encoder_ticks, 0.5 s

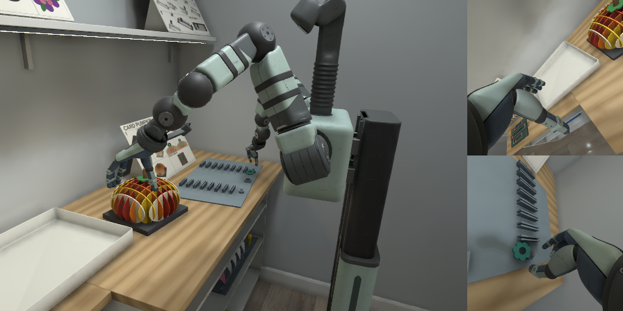R joints 139 33 -33 118 11 27 -1, 342 -550 69, -15 -15 -98, 69 -73 1, 25, tips 13 14 105, 13 67 105, 5 36 63, -8 34 55. L joints 154 -13 -58 122 -55 -10 -15, 440 350 298, 0 0 -100, -100 0 0, 81, tips 13 10 103, 18 -89 104, 3 -89 105, -11 -90 102. Torso joints 731. Base. Camera 50 965 607, 24 -92 -31, -96 -27 4
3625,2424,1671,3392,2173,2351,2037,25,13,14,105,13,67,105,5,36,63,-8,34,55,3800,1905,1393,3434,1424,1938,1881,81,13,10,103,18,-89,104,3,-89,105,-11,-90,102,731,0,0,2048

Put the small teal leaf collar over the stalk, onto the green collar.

3592,2462,1638,3403,1994,2442,1744,12,13,21,105,12,58,105,5,36,62,-8,34,56,3799,1906,1392,3434,1424,1938,1881,81,13,10,103,18,-89,104,3,-89,105,-11,-90,102,731,0,0,2048
